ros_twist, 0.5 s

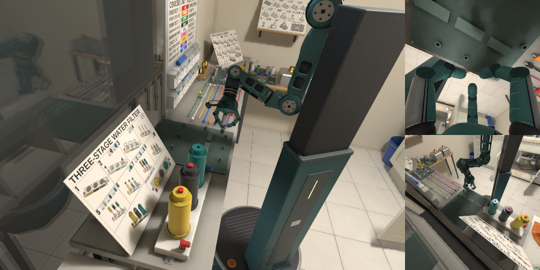R 204 230 110, 0 0 -100, 84 -55 0, 28, tips 0 -22 137, 19 11 137, -20 11 137. Base. Camera -634 664 697, 77 -30 -56, -31 -95 9

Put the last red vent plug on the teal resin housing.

twist: {linear: {x: 0.099, y: -0.081, z: -0.123}, angular: {x: 0.00, y: 0.00, z: -0.24}}
gripper: {position: 0.028}
thumb: {thumb_x: 0.000, thumb_y: 0.000, thumb_z: 0.000}
index: {index_x: 0.000, index_y: 0.000, index_z: 0.000}
middle: {middle_x: 0.000, middle_y: 0.000, middle_z: 0.000}
cmd_vel: {linear: {x: 0.000, y: 0.000}, angular: {z: 0.000}}
